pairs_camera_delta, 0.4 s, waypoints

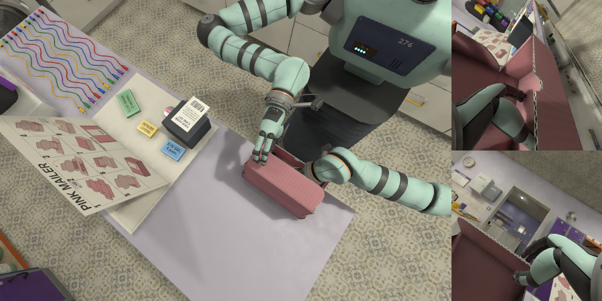R 93 15 528, -10 88 47, -52 36 -77, 27, tips 13 20 104, 18 59 106, 3 59 105. L 191 101 721, 6 46 89, 100 5 -9, 81, tips 13 8 102, 18 -89 104, 4 -90 105. Base. Camera 1591, -9 -33 -94

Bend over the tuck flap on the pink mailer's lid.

R: position x=-61 y=-60 z=+18 rotation rx=+6.4 ry=+4.6 rz=-2.3 grip=+1 thumb thumb_x=+0 thumb_y=+0 thumb_z=+0 index index_x=+0 index_y=+0 index_z=+0 middle middle_x=+0 middle_y=+0 middle_z=+0 | L: position x=+1 y=+3 z=+6 rotation rx=+0.2 ry=-0.2 rz=-0.4 thumb thumb_x=+3 thumb_y=-2 thumb_z=+0 index index_x=+0 index_y=+0 index_z=+0 middle middle_x=-1 middle_y=+2 middle_z=+1 | base forward=+0 left=+0 turn_left=+0.0
